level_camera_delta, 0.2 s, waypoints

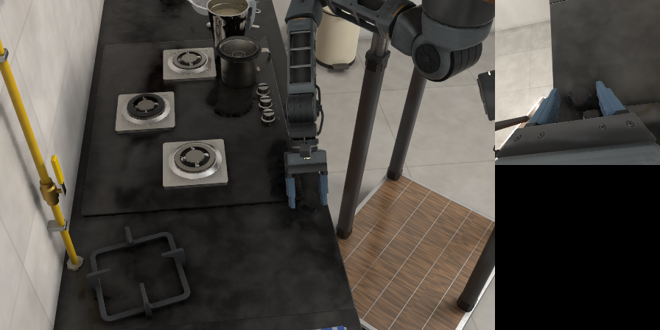R 150 1028 914, 8 78 -62, -99 -1 -13, 68. Camera 1058, 0 70 71, 100 0 0

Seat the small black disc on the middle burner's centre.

R500506500
